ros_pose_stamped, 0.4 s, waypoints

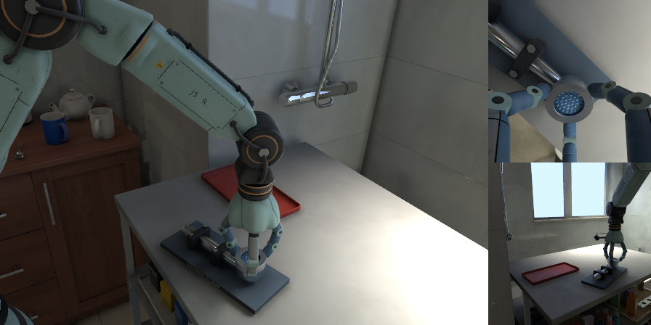R 389 -233 928, 0 0 -100, 30 -95 1, 53, tips 0 -35 146, 30 17 146, -30 17 146. Base. Camera -33 -633 1462, 61 62 -49, 73 -68 4
pose: {position: {x: 0.3893, y: -0.2327, z: 0.9284}, orientation: {x: 0.988, y: 0.153, z: 0.002, w: 0.002}}
gripper: {position: 0.0533}
thumb: {thumb_x: 0.0000, thumb_y: -0.0352, thumb_z: 0.1457}
index: {index_x: 0.0299, index_y: 0.0167, index_z: 0.1459}
middle: {middle_x: -0.0297, middle_y: 0.0174, middle_z: 0.1458}
base: {forward: 0.0000, left: 0.0000, turn_left: 0.000}

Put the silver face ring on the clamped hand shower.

pose: {position: {x: 0.3891, y: -0.2327, z: 0.9273}, orientation: {x: 0.951, y: -0.308, z: 0.001, w: 0.002}}
gripper: {position: 0.0386}
thumb: {thumb_x: 0.0000, thumb_y: -0.0198, thumb_z: 0.1408}
index: {index_x: 0.0099, index_y: 0.0067, index_z: 0.1389}
middle: {middle_x: -0.0104, middle_y: 0.0049, middle_z: 0.1381}
